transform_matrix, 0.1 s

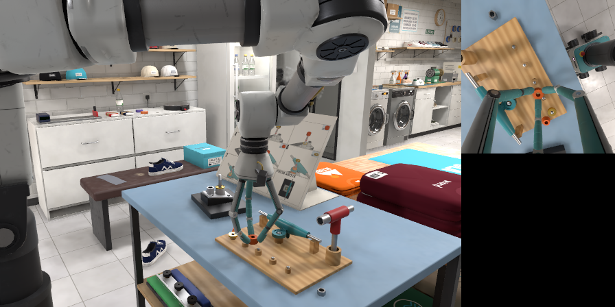R 476 -84 41, 0 0 -100, -59 81 0, 20, tips 0 -16 199, 14 8 199, -14 8 199. Base. Camera 28 -695 437, 52 82 -25, 84 -54 0
matrix: -0.811 -0.585 0.000 0.476 -0.585 0.811 0.002 -0.084 -0.001 0.002 -1.000 0.041; gripper: 0.020; thumb: 0.000 -0.016 0.199; index: 0.014 0.008 0.199; middle: -0.014 0.008 0.199
base: 0.000 0.000 0.000

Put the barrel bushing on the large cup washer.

matrix: -0.795 -0.606 0.035 0.478 -0.606 0.795 0.012 -0.075 -0.035 -0.012 -0.999 0.077; gripper: 0.005; thumb: 0.000 -0.009 0.196; index: 0.004 0.002 0.196; middle: -0.004 0.002 0.196
